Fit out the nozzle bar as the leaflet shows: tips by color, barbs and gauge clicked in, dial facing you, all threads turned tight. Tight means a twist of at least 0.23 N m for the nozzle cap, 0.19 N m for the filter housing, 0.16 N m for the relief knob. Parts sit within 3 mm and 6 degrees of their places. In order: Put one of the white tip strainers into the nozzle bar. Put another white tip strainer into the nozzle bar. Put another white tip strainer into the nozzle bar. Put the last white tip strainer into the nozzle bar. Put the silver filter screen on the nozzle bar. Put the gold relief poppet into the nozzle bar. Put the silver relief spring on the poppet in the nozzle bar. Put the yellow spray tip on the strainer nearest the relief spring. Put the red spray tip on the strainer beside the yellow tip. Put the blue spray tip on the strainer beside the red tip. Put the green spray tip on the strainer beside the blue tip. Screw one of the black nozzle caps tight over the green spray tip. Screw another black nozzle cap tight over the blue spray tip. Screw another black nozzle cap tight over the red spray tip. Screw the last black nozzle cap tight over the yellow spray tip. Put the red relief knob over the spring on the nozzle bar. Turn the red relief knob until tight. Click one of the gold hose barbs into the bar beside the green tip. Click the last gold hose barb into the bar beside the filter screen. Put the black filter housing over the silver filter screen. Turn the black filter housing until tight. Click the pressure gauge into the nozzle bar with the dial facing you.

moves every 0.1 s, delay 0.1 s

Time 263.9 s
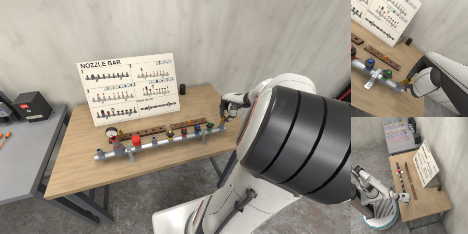C544 R563638388497600505472495596004t521548676i522584678m509564590r485561579l469559572e531535274

Rt500491500i499509500m500498504r500497504l501498504
R500499499t500485501i499514501m500497506r500498504
R500492500i499512501m500499510r500497509l501498508
R500484500i500507500r500499506l501499507
R498479499m500500504
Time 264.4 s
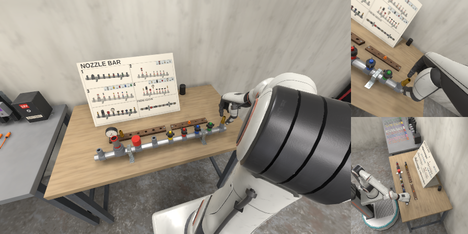C544 R563634388497600505471495596026t521534677i521599678m509562599r485558588l469556580e530535273

R493479499m499500503r500500503
R479486499m499500503r500500503l501500502
R465494498m500500503r500500503l501500502
R454500497m500500503r500500503
R449502497m500501503r500499502l500499501
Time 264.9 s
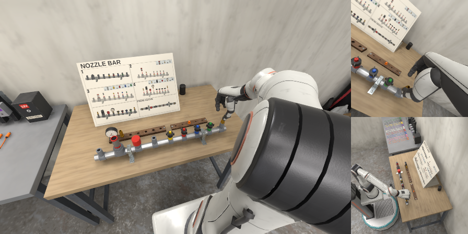C544 R552628387498600504471495596027t521533677i522601678m509561603r486558592l470556584e526535265

R447504497499500500500
R447504497
R445505497l501500500
R447505496500500500500
R448506497
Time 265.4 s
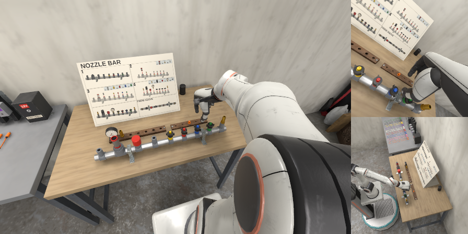C544 R523631385499600503471497596027t521533677i522601678m509562605r486557594l470555585e526535256

R447506497
R447506497
R448506497500500501500
R448507497
R446508496
